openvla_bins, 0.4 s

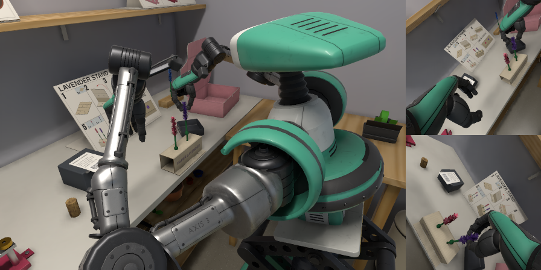R -64 -100 910, 5 79 62, -99 -5 14, 7, tips 15 34 124, 23 57 126, 6 55 126, -10 41 60, -22 40 55. L -163 -6 643, 8 85 51, 59 37 -71, 35, tips 15 -22 125, 24 -72 125, 6 -72 125, -9 -40 66, -21 -39 59. Base. Camera 556, -2 -87 -49

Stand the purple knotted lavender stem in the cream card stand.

129 144 137 128 128 128 0 128 128 128 128 128 128 128 128 128 128 128 128 128 128 128 128 128 128 128 128 128 94 128 128 128 128 128 128 128 128 128 128 128 128 128 128 128 128 128 128
